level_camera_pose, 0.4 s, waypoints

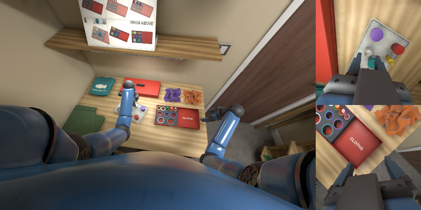R 368 728 335, -31 91 29, 68 0 73, 94. L -196 771 472, 0 100 0, -14 0 -99, 41. Base. Camera 856, 0 86 51, 100 0 0
R592682334469591529568500573094 L451693368500600500486500401041 B500500500

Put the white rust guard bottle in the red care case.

L450705368500600500486500401041
